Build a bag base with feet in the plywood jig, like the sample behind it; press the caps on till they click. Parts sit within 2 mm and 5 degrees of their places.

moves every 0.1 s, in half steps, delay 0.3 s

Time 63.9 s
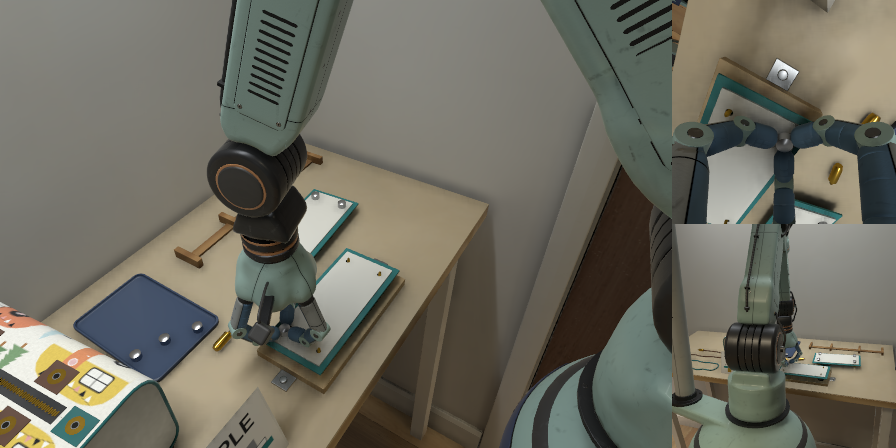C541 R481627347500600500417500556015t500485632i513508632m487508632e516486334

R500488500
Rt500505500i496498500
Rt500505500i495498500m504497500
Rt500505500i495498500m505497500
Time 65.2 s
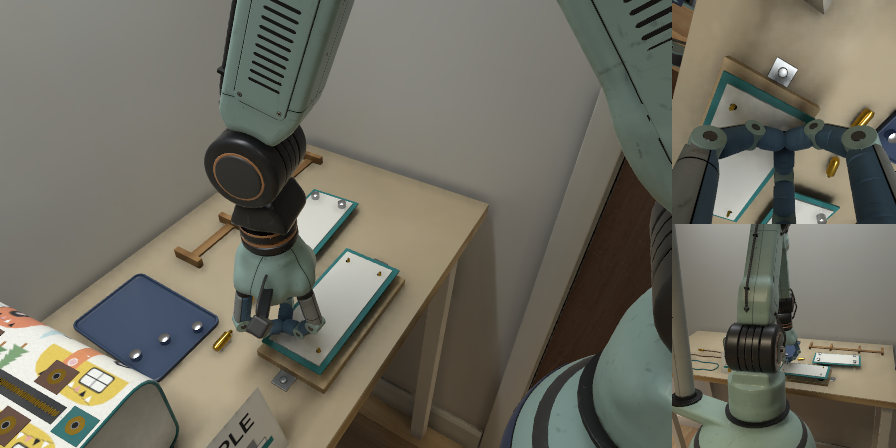C541 R481625347500600500417500556000t500493633i507505633m493504633e517484333

hold
hold
R500506500t500513492i482489485m519489485
R500488500500498498500t500503497i492495494m508495494
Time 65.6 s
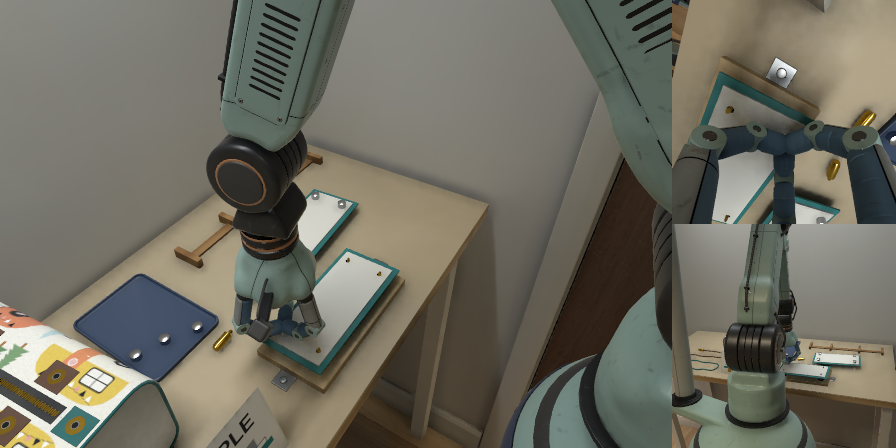C541 R481625347499600500417499556000t500495630i506504630m494504630e517485333

R492476500500486500500t500492501i505502500m495503500
R484468501500472500500t500488501i510505501m491506501
R474472502500466500500
R464482502500462500500t500494501
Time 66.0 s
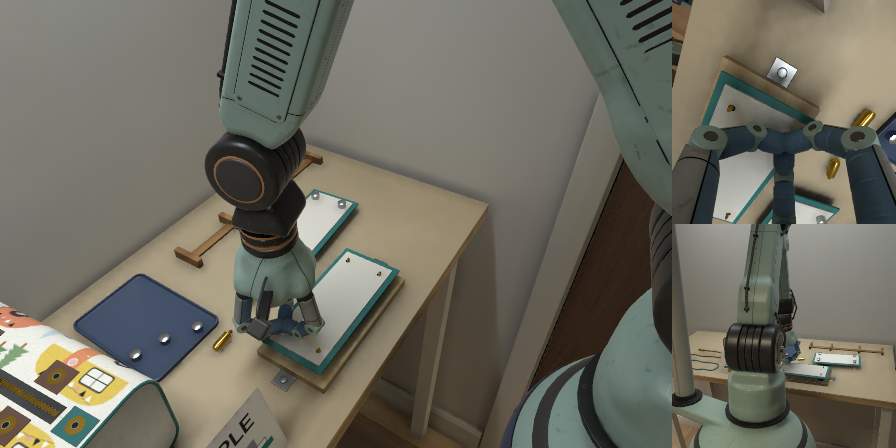C541 R481624347500600500416500555000t500494631i505504631m494503632e519483332

R460490502500462500500
R460494502500462500500
R460496504500462500500m499500500
R460498504500462500500
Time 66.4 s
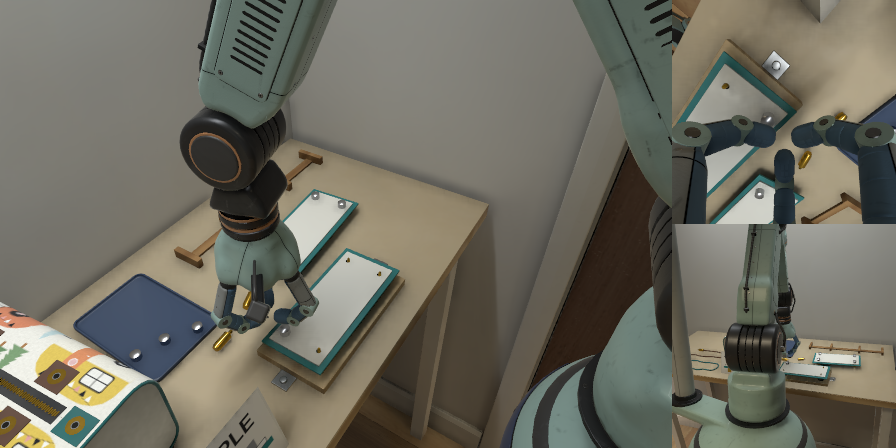C541 R474618348500600500404500528019t500483632i515509632m485509633e518483331

R460500502498462500500
R460500502498464500500
R460500502500464500500
R460500502500462500500
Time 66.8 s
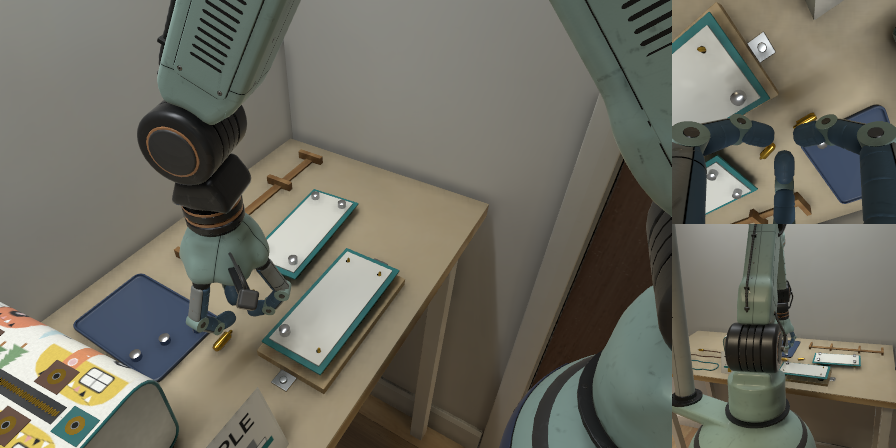C541 R465618348500600500400500499020t500482632i515509633m484509633e514486331

R460502502500462502500
R462504504500462502500
R460504504500462500500
R462506502500462500500
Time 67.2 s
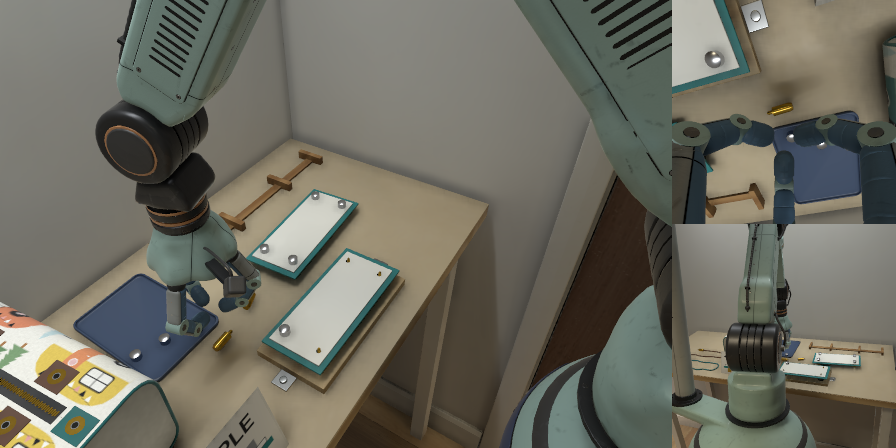C541 R456618349500600500404500471020t500482632i515509633m484509633e510489332

R462508502500462502500
R462512502500462500500
R464516502500462500500
R468522502500462500500
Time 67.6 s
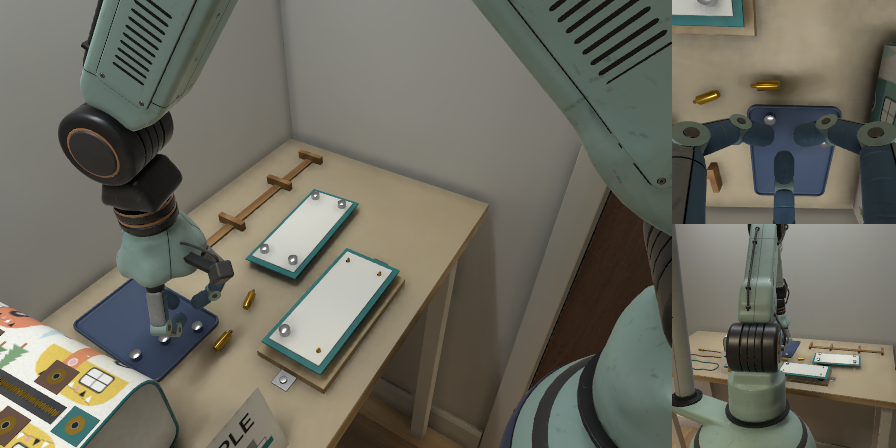C541 R449619350500600500415500448020t500482632i515509633m484509633e505494332

R480528501500462502500
R490532501500464502500
R498520502500480500500
R500506500500494500500
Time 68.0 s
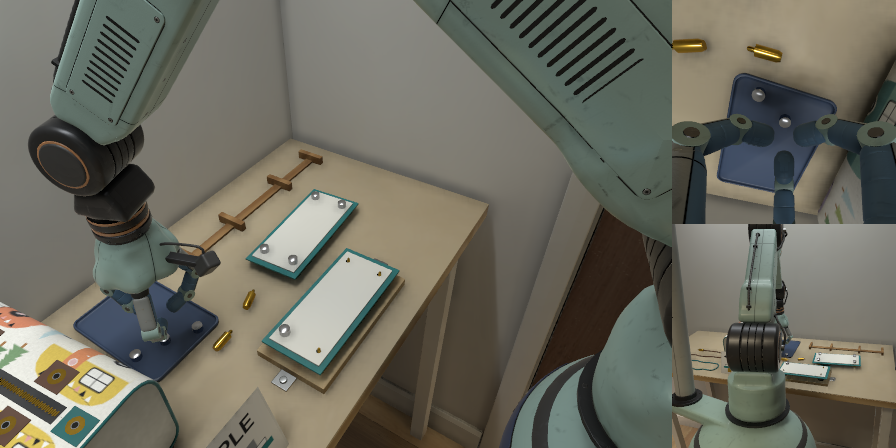C541 R441624350500600500436500423020t500482632i515509633m484509633e500500333

R500500500
hold
R500502500
R500518500
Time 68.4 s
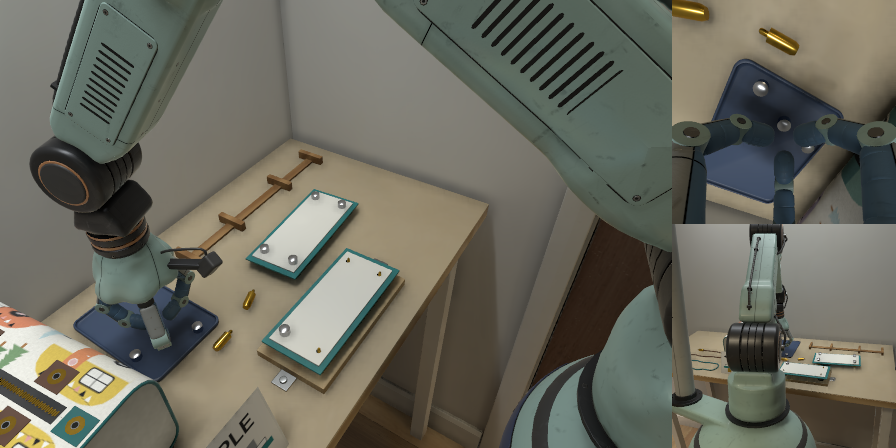C541 R441626350500600500444500417020t500482632i515509633m484509633e499501333

R502534500
R500536500
R500532500
R500520500
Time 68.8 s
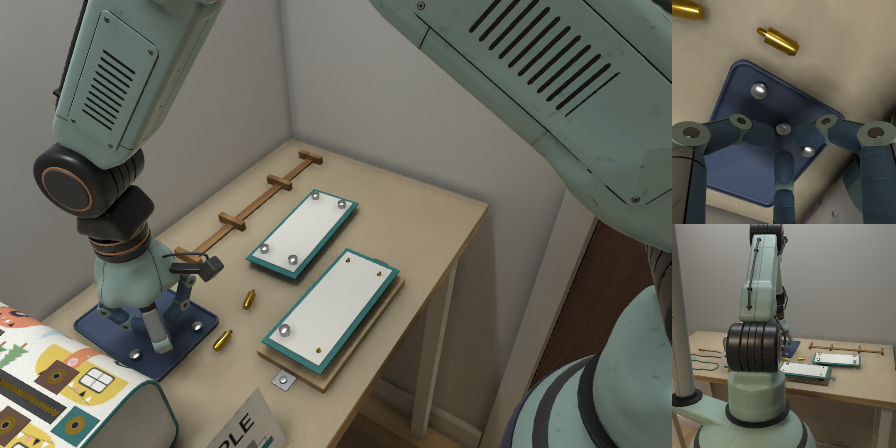C541 R441630350500600500444500417020t500482632i515509633m484509633e497503334

hold
hold
Rt500505500i496498500m504498500
hold
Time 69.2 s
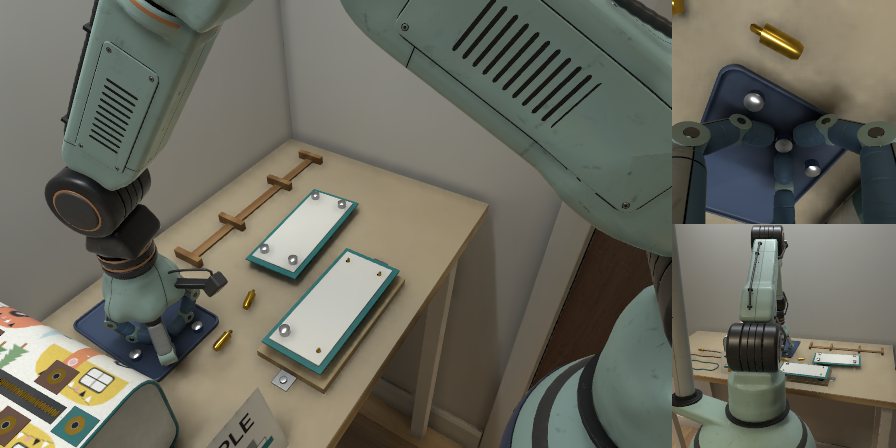C541 R441634350500600500444500417020t500482632i515509632m485509632e495506334

Ri496498500
Rt500504500i496498500m504498500
Rt500499500i499500500m500500501
Rt500501499i497498498m502498498
Rt500503497i495497496m505497496
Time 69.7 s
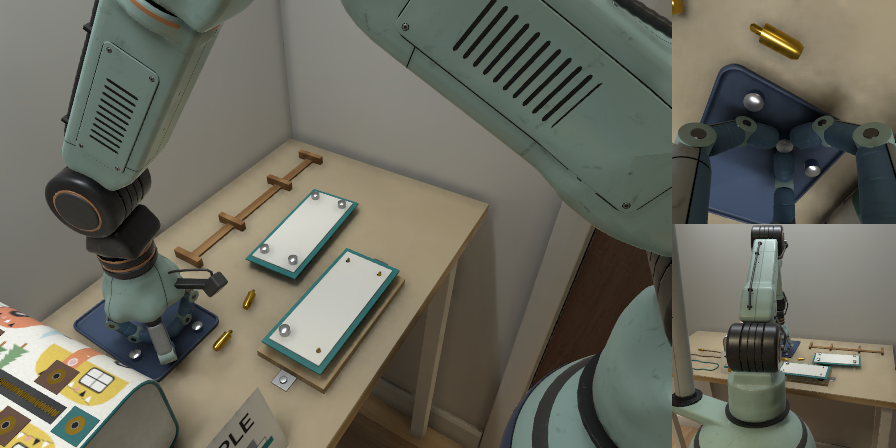C541 R441634350500600500444500417012t500487632i512507633m488507632e495506334

hold
hold
Rt500503499
hold
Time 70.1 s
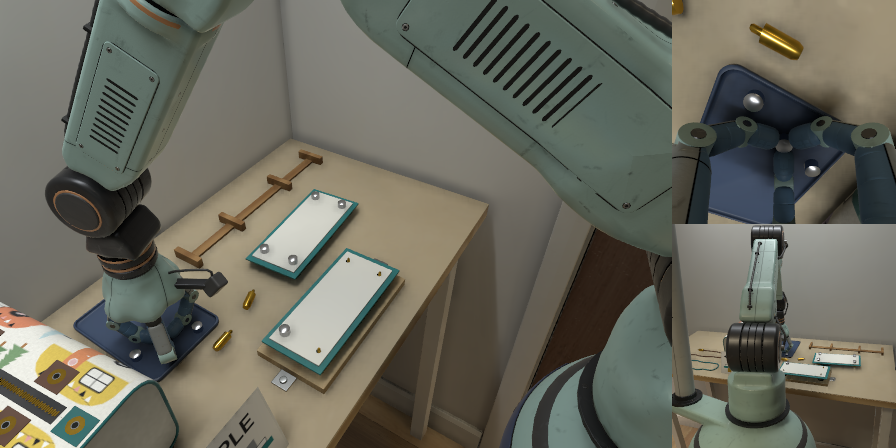C541 R441634350500600500444500417010t500487632i511506632m488507631e495506334

hold
R500478500
R502456500500506500500
R510442503500518500500
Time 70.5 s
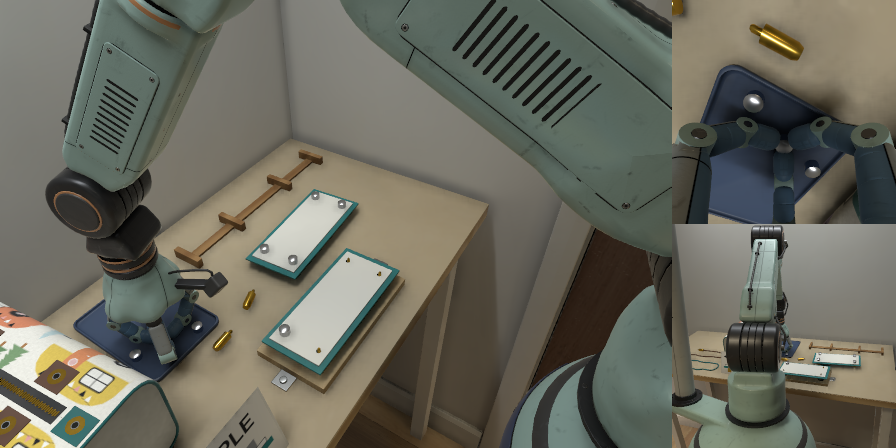C541 R441634350500600500444500417010t500487632i511506632m488507631e495506334

R519442509500530500500
R533452516500536500500
R543464521500538500500
R551476523500538500500
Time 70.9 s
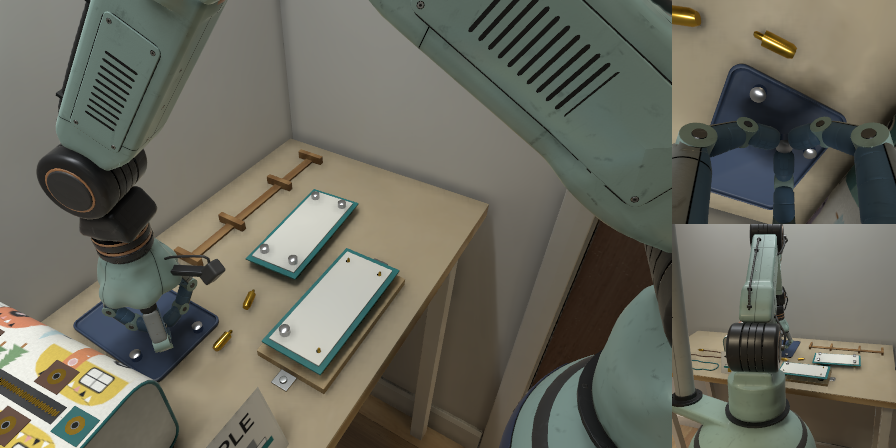C541 R443623351500600500434500425010t500487632i511506632m488507631e501499333

R556486525500536498500
R558492527500538498500
R558496527500538500500
R558498527500536500500
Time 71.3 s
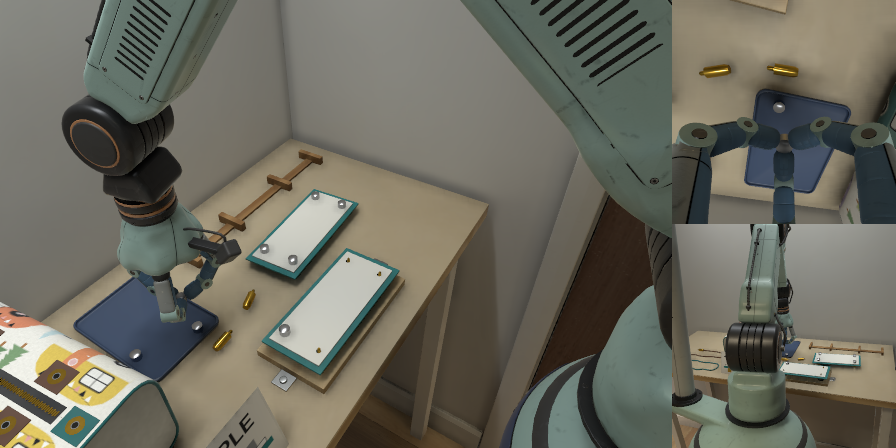C541 R452618355499600500417500444010t500487632i511506632m488507631e509491335

R558500527500536498500
R558500527500538498500
R556500527500538500500
R558500527500536500500
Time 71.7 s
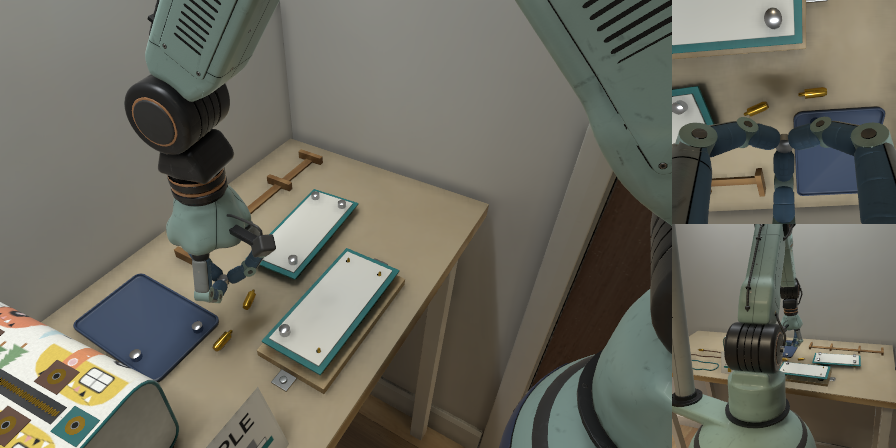C541 R465617361499600500405499469010t500487632i511506632m488507631e516487337

R560500527500536498500
R560500527500538498500
R558500525502538498500
R558500527502536500500
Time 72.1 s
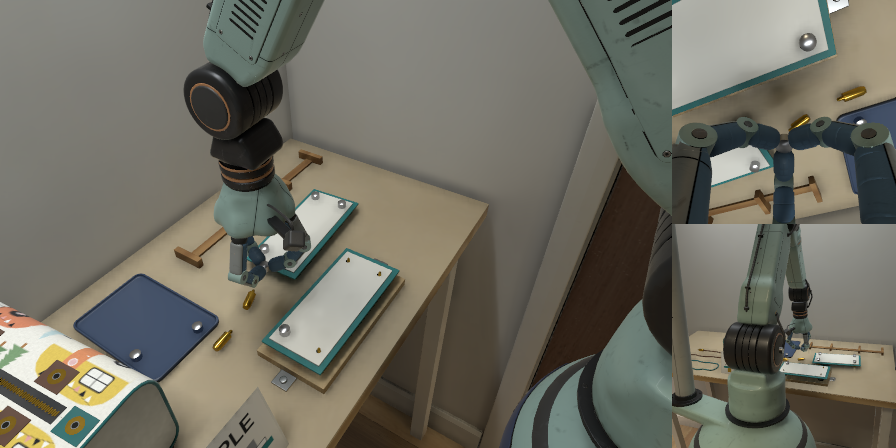C541 R478617367499600500400499497010t500487632i511506632m488507631e522484340

R558502527500536500500
R558502525500536498500
R556504525500538498500
R543514519500538500500
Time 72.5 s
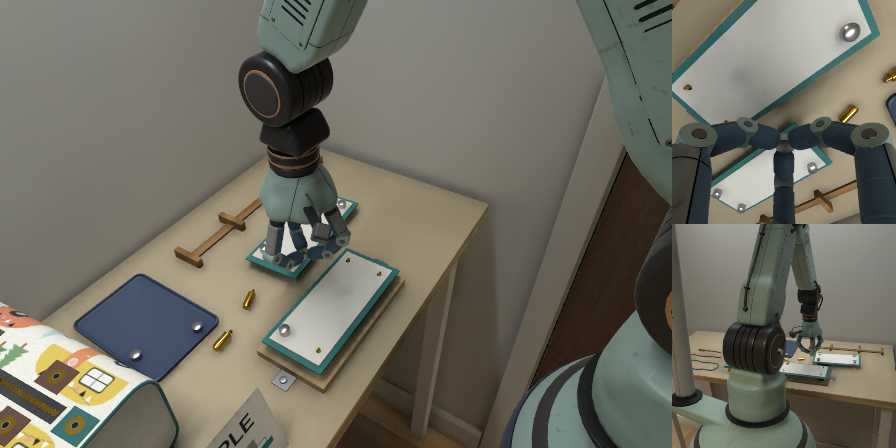C541 R492617374500600500404500528010t500487632i511506632m488507631e528482342

R531520514500534500500
R516514507500520498500
R504504504502508498500
Rt500504497i496497498m504498498
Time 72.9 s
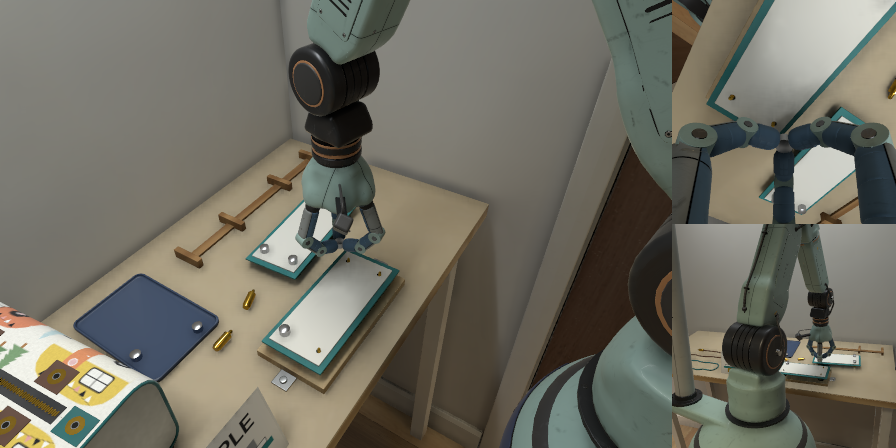C541 R502620378500600500416500554010t500487632i511506632m488507631e531482345

hold
R500502500
R500514500
R500526500
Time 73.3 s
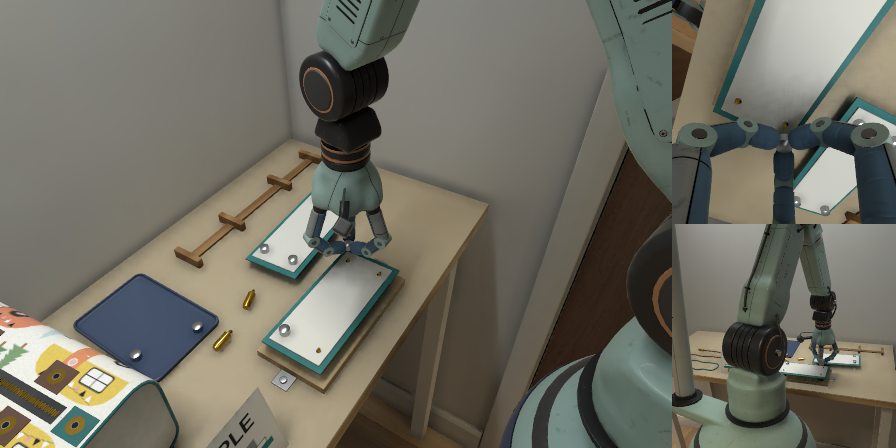C541 R502620378500600500418500557010t500488631i511506632m489507631e530482345

R500530500
R500524502500500502500
R500514500
hold
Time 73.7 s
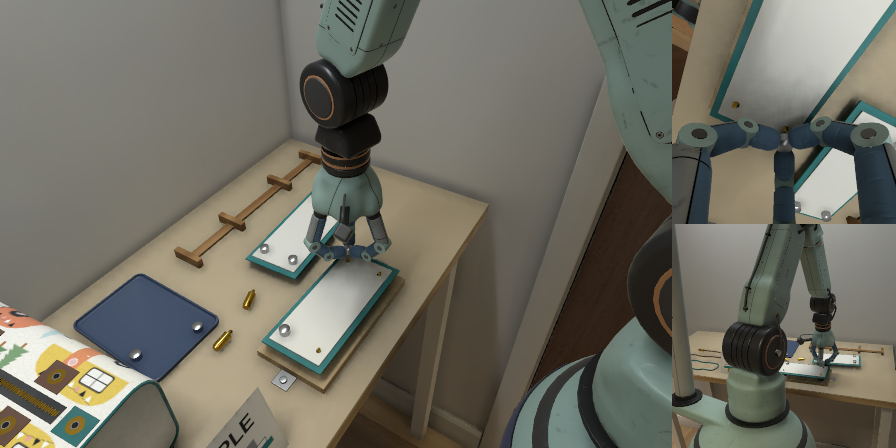C541 R502624378501600500417500557010t500488631i511506632m489507632e528485348

hold
R500500500
Rt500502499i497498498m503498499
Rt500501500i499499500m501499500
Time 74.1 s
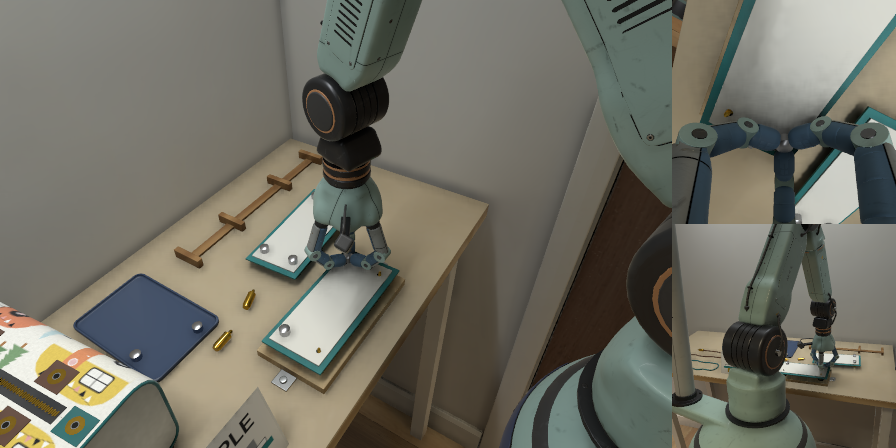C541 R502627378500600500417500557010t500488631i511506632m489507632e527486349

Rt500499500i501501500m499500500
Rt500497500i502501500m498501500
Rm498501499
hold
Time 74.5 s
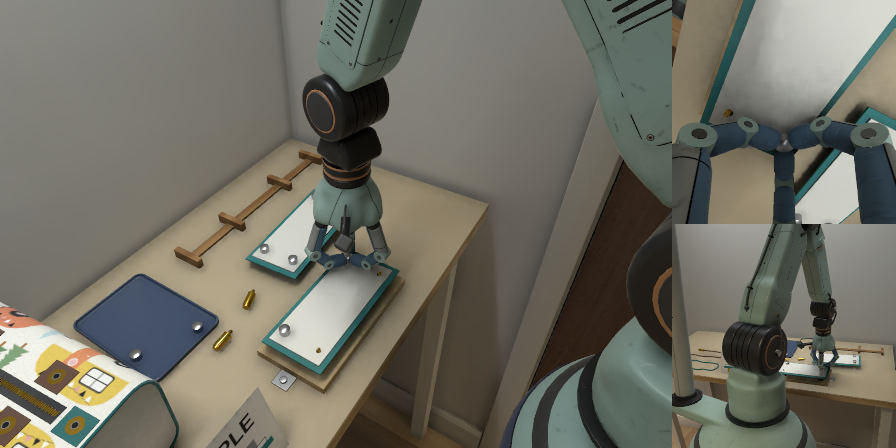C541 R502627378500600500418500557011t500487632i512507633m488507632e527486349

R500498500t500499500i501501500
R500486500i501501500m499500500
R500476500t500499501i501501500m499500501
R500482500
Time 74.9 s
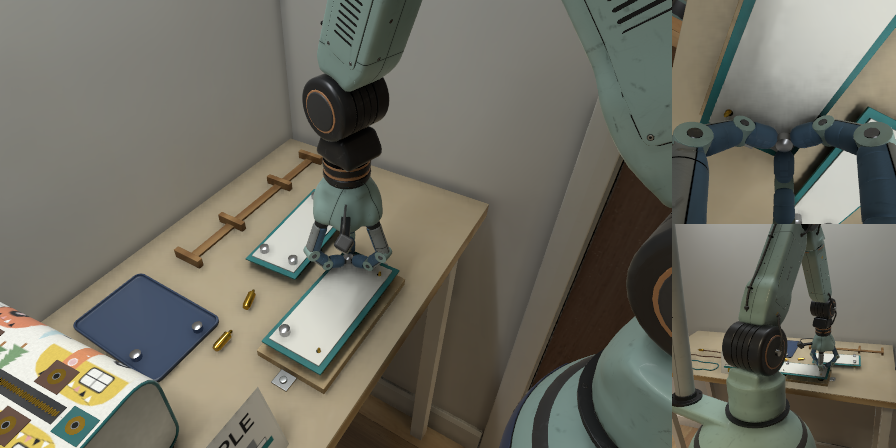C541 R502626378500600500418500557015t500485632i513508632m486508631e527486349

hold
Rt500499500
Rt500505500i496498500m504498500
hold
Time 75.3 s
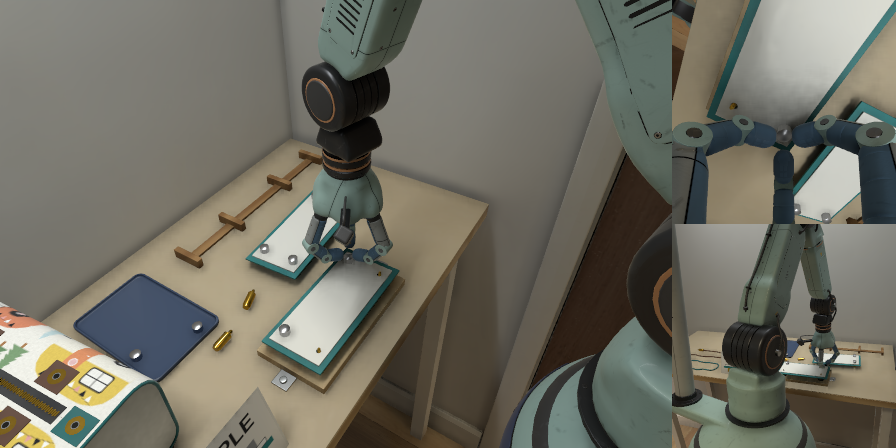C541 R502623378500600500418500557017t500484633i514508632m485508632e529484347

Rt500505500i496498500m504498500
Rt500505500i496497500m504498500
Rt500504500i496497500m504498500
Rt500505500i496497500m504498500
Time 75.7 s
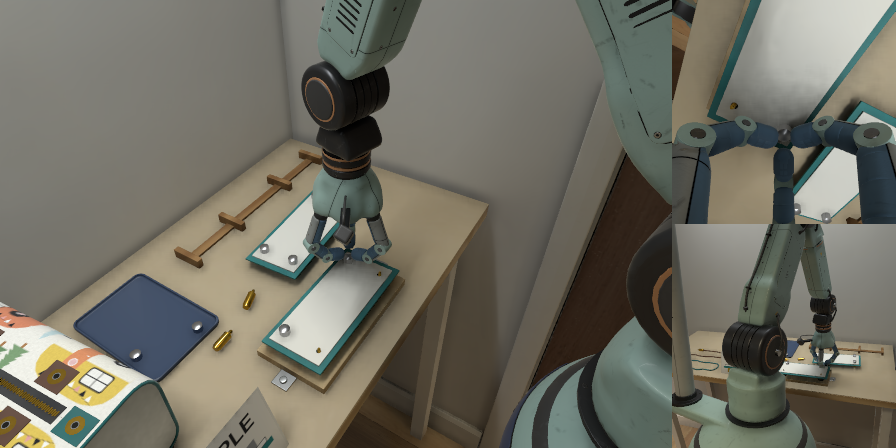C541 R502623378500600500418500557009t500488633i511507632m489506632e529484347

Rt500505500i496498500m504498500
Ri496498500m504497500
R500502500t500502498i497498498m503498498
R500512500t500504497i495497496m504497496
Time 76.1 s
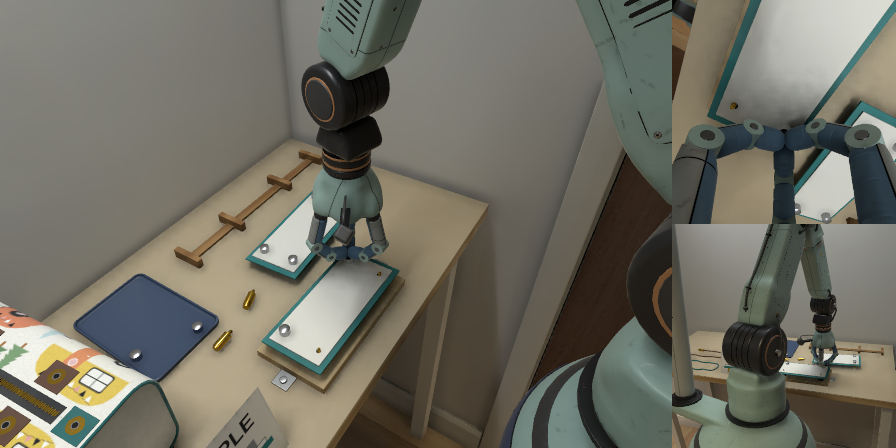C541 R502623378500600500418500557000t500493634i507504634m493505633e529484347

R500520500i495497496m504497496
R500524500m504497497
R500532500t500509494i488492491m512493491
R500530500t500514491i482489485m519489485
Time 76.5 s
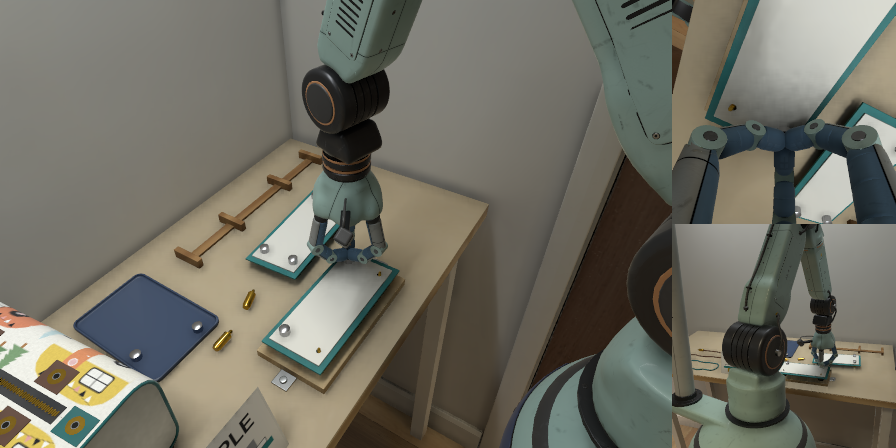C541 R502625379500600501417499557000t500493632i507505633m493505633e528485348

Rt500516489i479488482m521487482
Rt500516490
hold
R500522500t500515490m520488483
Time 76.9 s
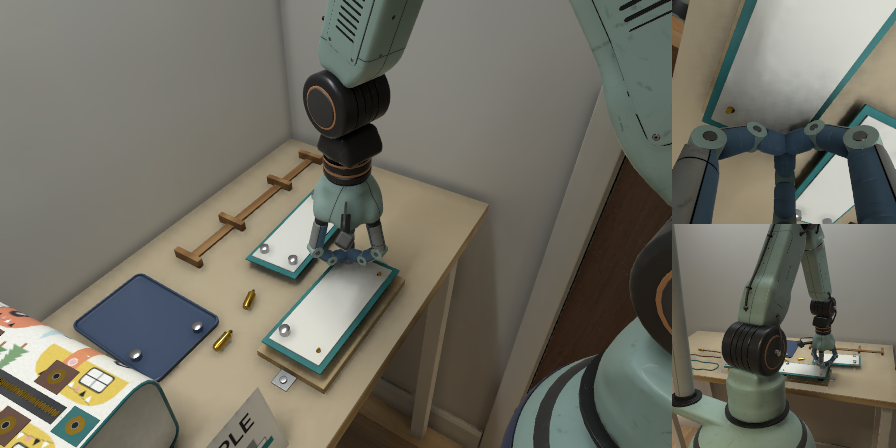C541 R502625379499600501418499557000t500495630i506504630m494504630e528485349

R498500500498502498500t500509494i486491489m514491489
R494476496498506498500t500497500i499498498m501498498
R469464486500518500500t500488501i509504501m491504501
R444462473500532500500t500488502i510505502m490505502
R430476466500538500500i508505502m492505502
R424488466500540500500
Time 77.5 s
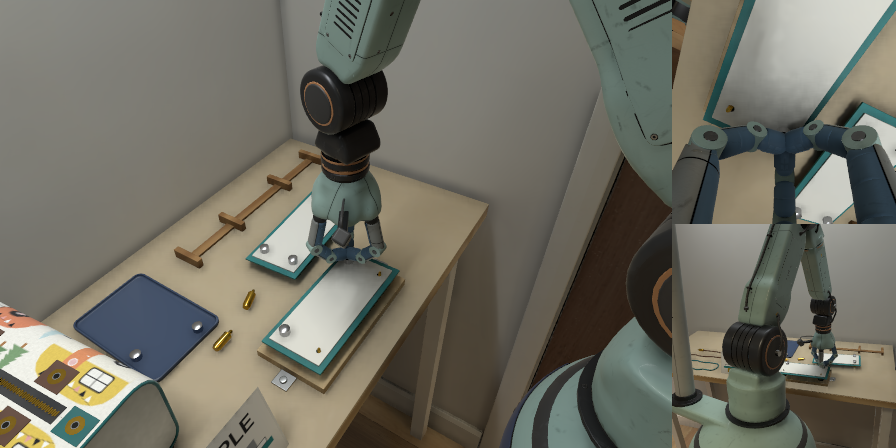C541 R501622378500600500420500560000t500493630i507504631m494504631e529483345

R424496466500538500500
R422500465500538500500
R422500463500540500500
R422500465500540500500
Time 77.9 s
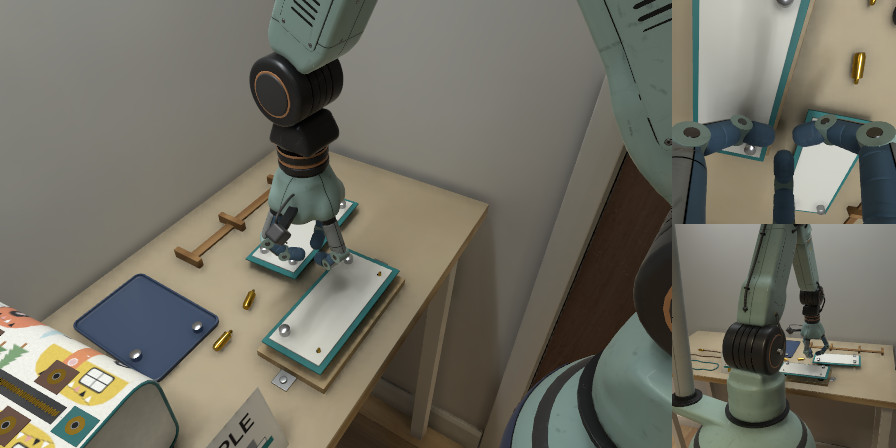C541 R486618371500600500440500580019t500482633i515509633m485509633e523484340

R422502465500540502500
R424508464500538502500
R424514464500538502500
R432524468500538500500
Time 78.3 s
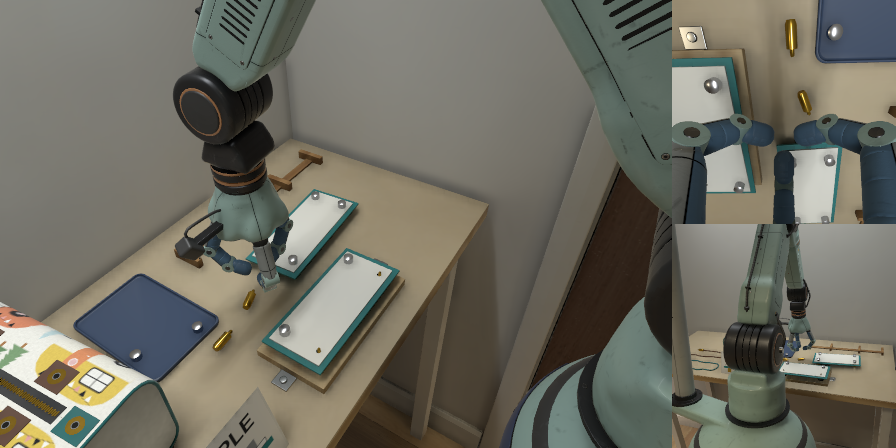C541 R466618362501600501469500595020t500482633i516509633m484509633e515488337

R453536479500540500500
R475542487500538502500
R492526494500522502500
R498508500
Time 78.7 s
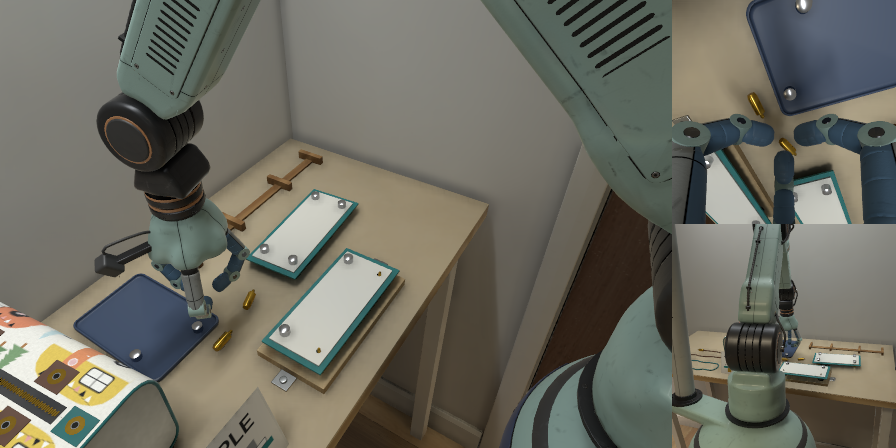C541 R452623356501600501498499600020t500482633i516509633m484509633e505495335

hold
R500500500
hold
hold
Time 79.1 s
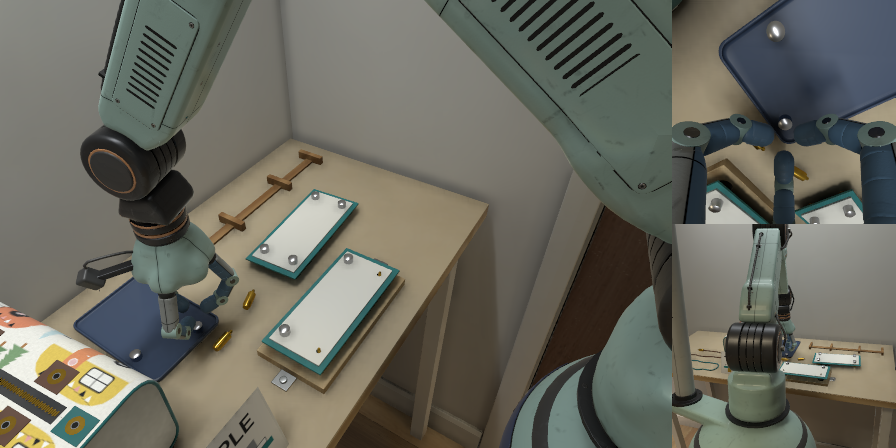C541 R451626355500600500508499600020t500482633i516509633m484509633e503497336

R496516500
R492534498
R494540498
R498534498
R500520500
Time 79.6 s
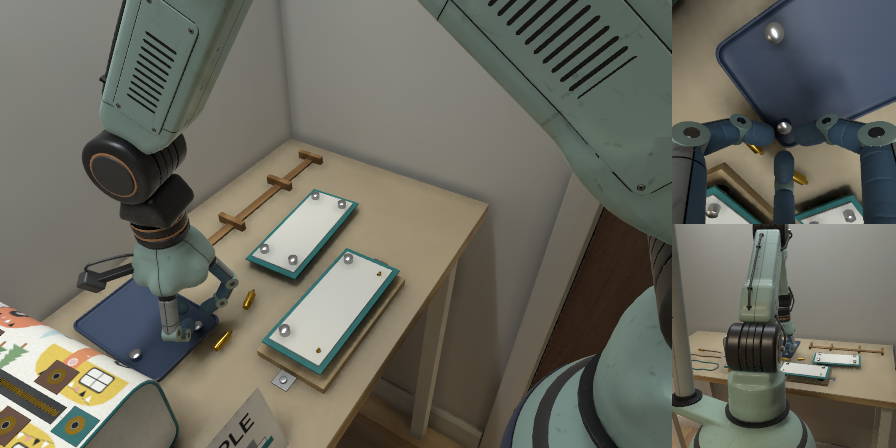C541 R450630355500600500508500600020t500482633i516509633m484509633e501500336

hold
hold
Rt500505500i496498500m504497500
hold
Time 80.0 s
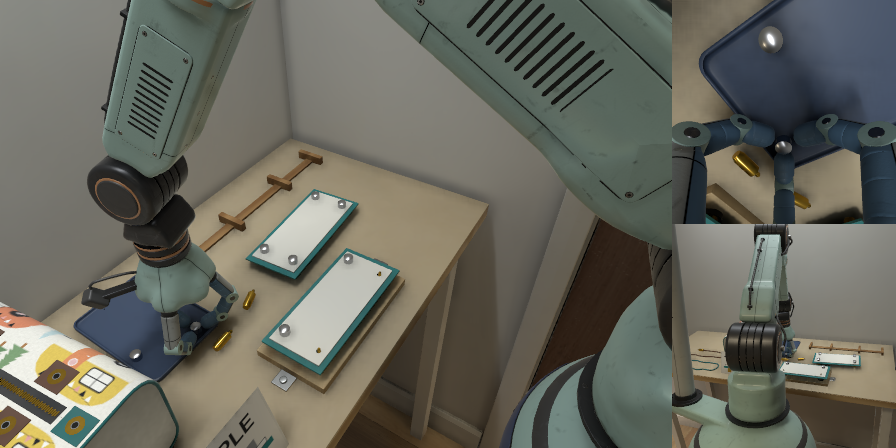C541 R450634355500600500507500600019t500483632i515509633m485509632e499502337

Ri496498500
Rt500504500i496498500m504498500
Rt500499500i499500500m501500500
Rt500501499i497498498m503498498
Rt500503497i495497496m506497496
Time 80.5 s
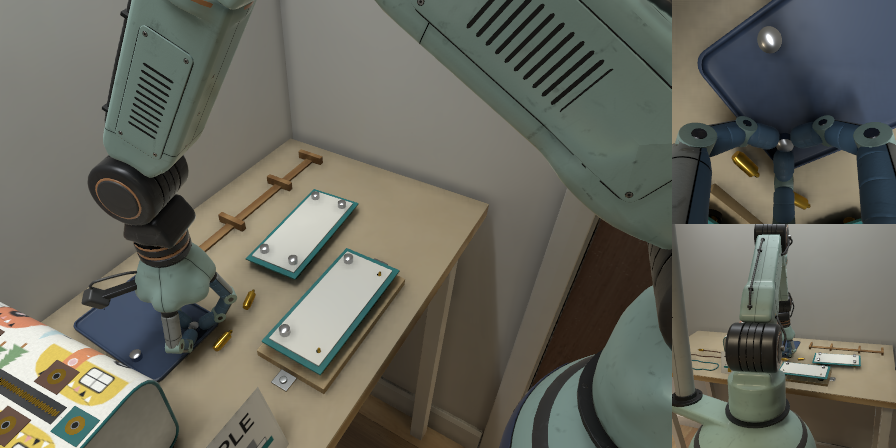C541 R450634355500600500507500600012t500487632i513507633m488507633e499502337

Rm505497496
Rm505497497
hold
hold
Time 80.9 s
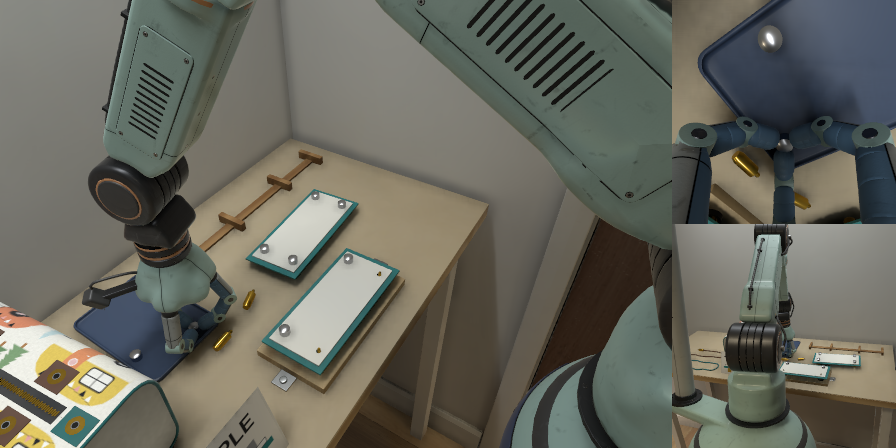C541 R450634355500600500507500600010t500488632i512507632m489507632e499503337

R500476500498498500500
R504452500498494500500
R514440495500480500500
R525442490500468500500
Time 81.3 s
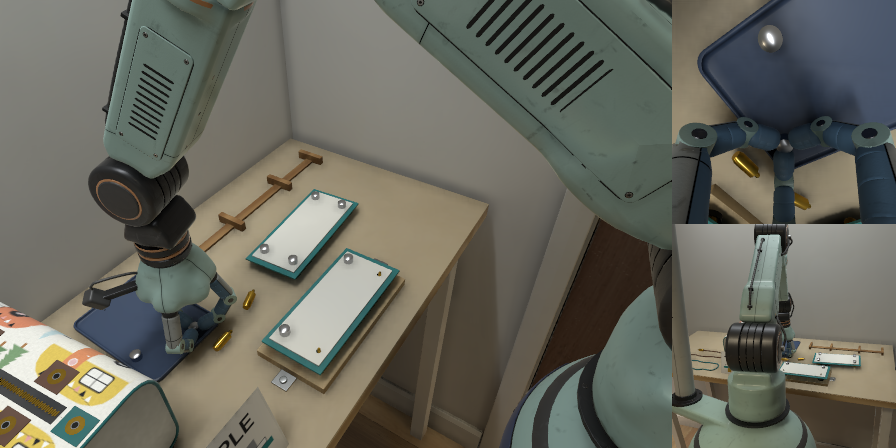C541 R450631355500600500506500600010t500488631i512506632m489506632e500501337

R541450486500462500500
R555464481500460500500
R561478478500462500500
R563488478500462498500
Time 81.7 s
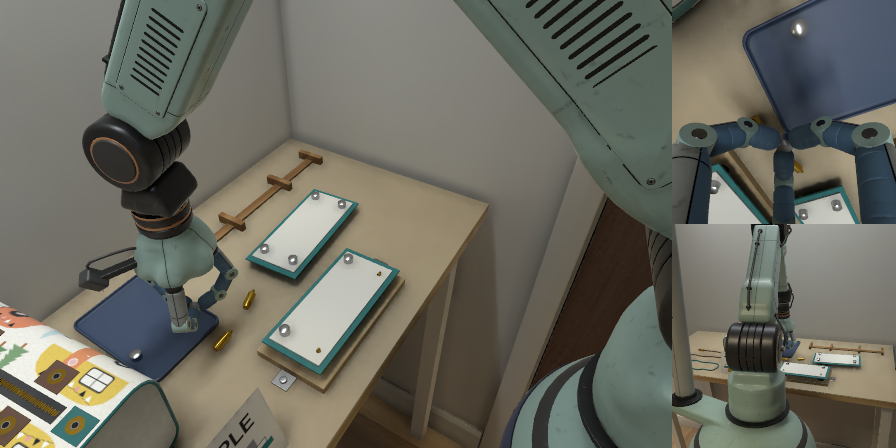C541 R457619352499600500482500598010t500488631i512506632m489506632e508492334

R567496478500462498500
R567500476498462500500
R567500476498462500500
R565500478500462498500
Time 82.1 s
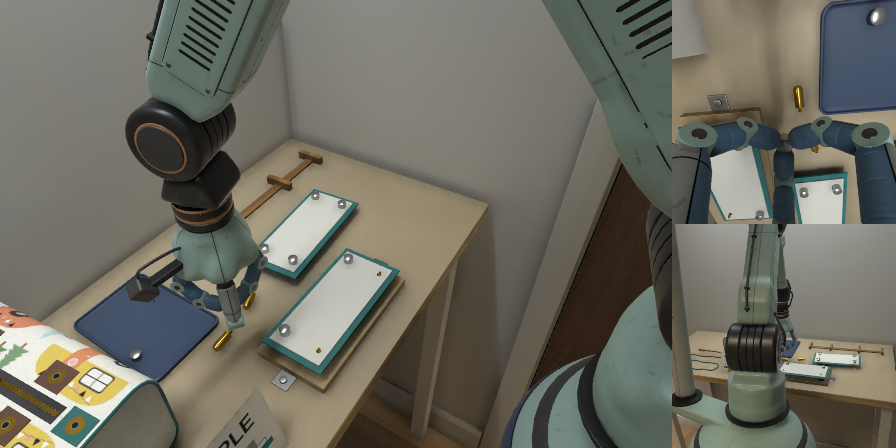C541 R471617347499600500455499589010t500488631i512506632m489506632e517484331

R567502478500460498500
R565506478500462498500
R553514481500462500500
R537520486500464500500
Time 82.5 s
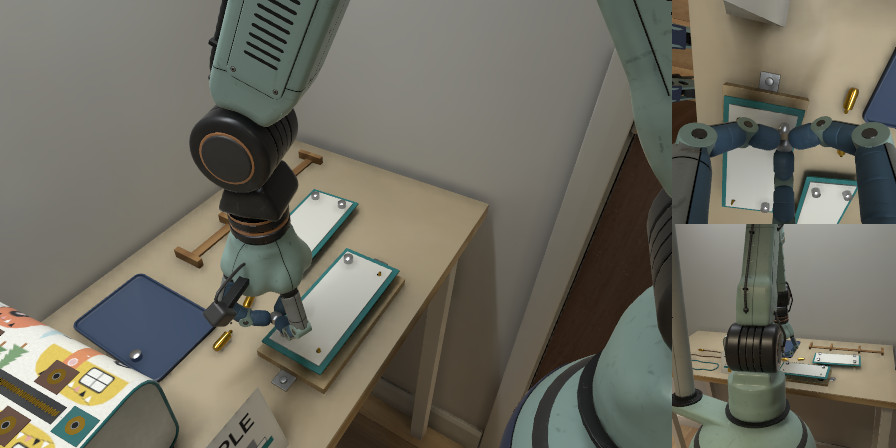C541 R483617343500600500433500575010t500488631i512506632m489506632e524479329

R518514495500478498500
hold
R500500500
hold
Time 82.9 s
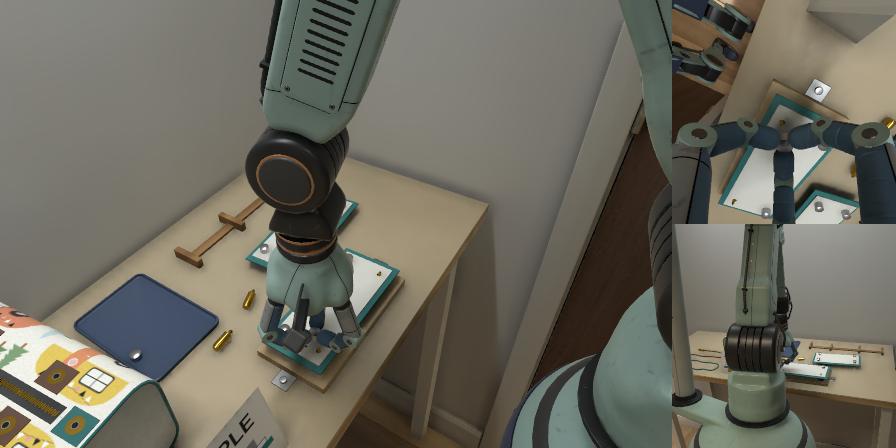C541 R492621340500600500417500556010t500488631i512506632m489506632e525478328

hold
hold
R500514500
R500526500
R500530500
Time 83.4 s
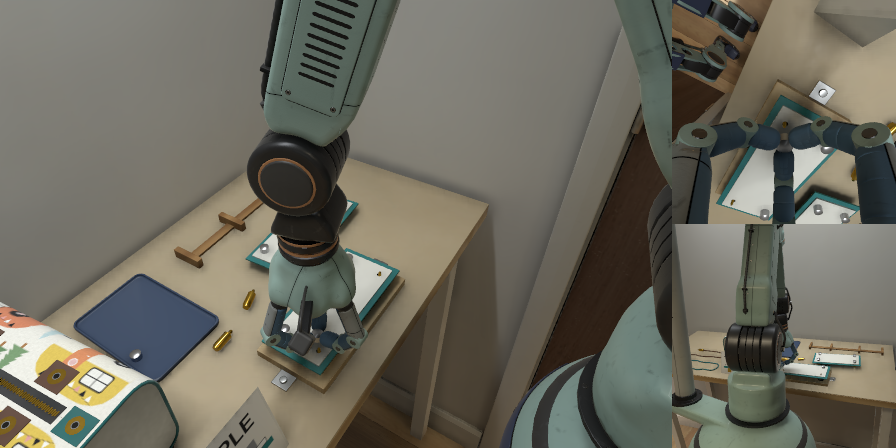C541 R492621340500600500417500556010t500488631i512506632m489506632e525478329

R500524500
R500514500
hold
hold
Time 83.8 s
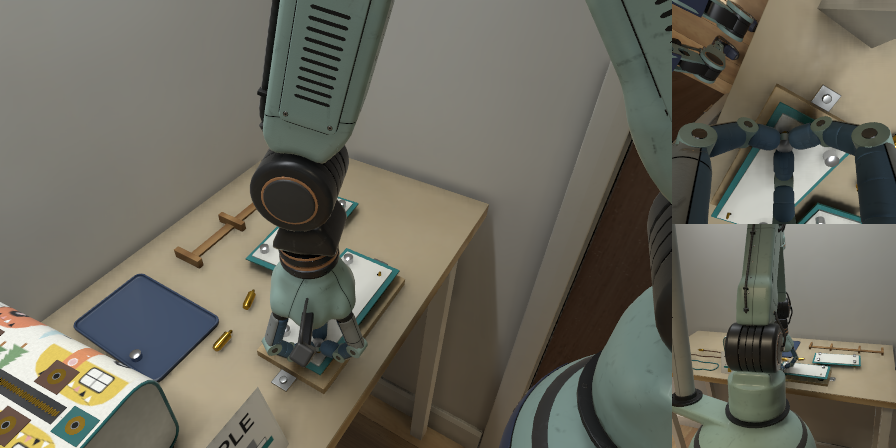C541 R492627340500600500417500556010t500488631i512506632m489506632e520482331

Rt500502499i497498499m503497498
Rt500501500i499499500m501499500
Rt500499500i501500500m499501500
Rt500497500i502501500m498502500
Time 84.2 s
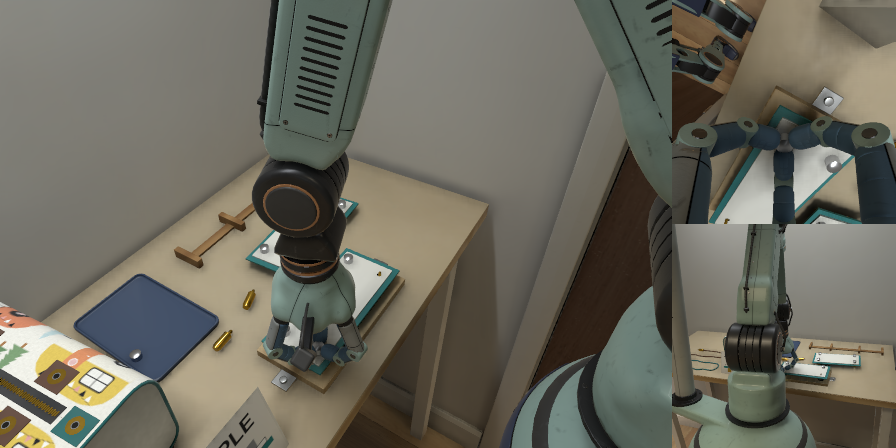C541 R492627340500600500417500556010t500487632i512507632m489506632e520482331

Ri502501499
hold
R500498500t500499500m499501500
R500488500i500501501
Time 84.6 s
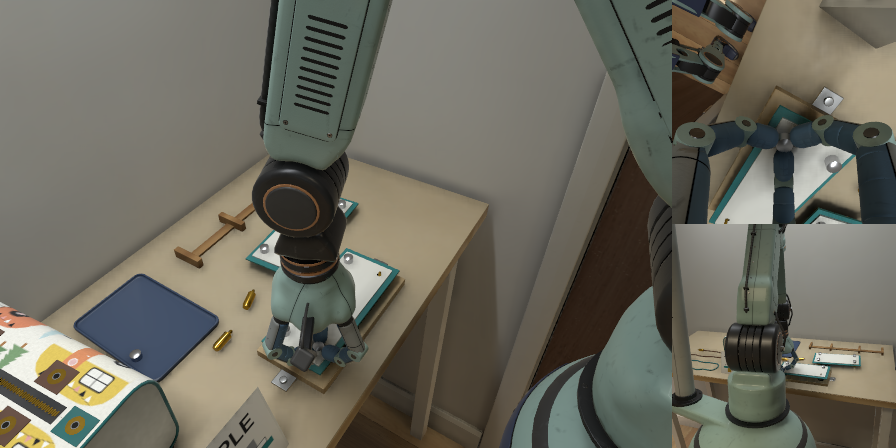C541 R492627340500600500417500556015t500485632i514507632m487508632e520482331

R500478500i500501501
R500482500t500499501m499500500
hold
hold
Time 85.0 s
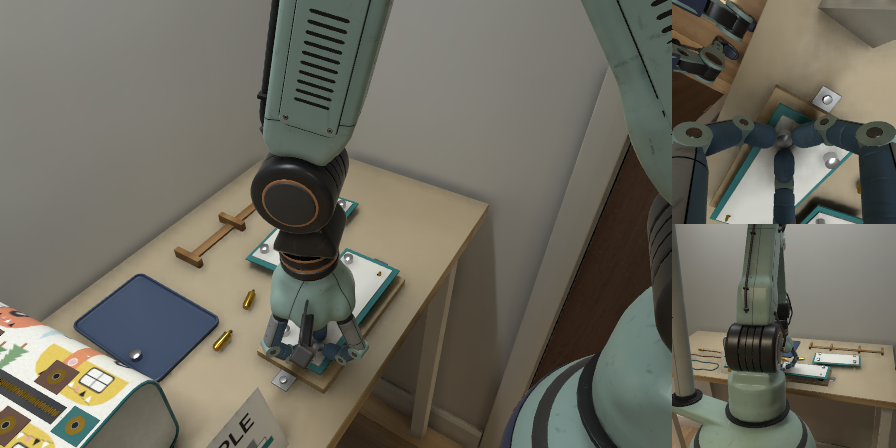C541 R492624340500600500417500556017t500484632i514508632m486508632e522481330

R500500500t500505500i496497500m504498500
hold
Rt500505500i496497500m504498500
Rt500505500i496498500m504498500
